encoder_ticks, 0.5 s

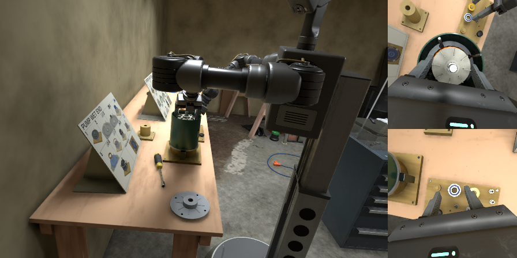R joints 80 55 -108 113 -38 -22 -81, 522 -276 75, 40 30 -87, 60 -80 0, 56. L joints 88 13 -90 109 -66 -16 -63, 479 -39 190, 19 -42 -89, -91 -42 0, 89. Torso joints 847. Base. Camera 179 981 575, 22 -89 -39, -95 -29 10
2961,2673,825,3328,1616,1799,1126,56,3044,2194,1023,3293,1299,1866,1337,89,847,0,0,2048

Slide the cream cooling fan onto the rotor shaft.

2964,2673,825,3330,1612,1800,1129,56,3047,2191,1023,3300,1291,1865,1347,99,845,0,0,2048
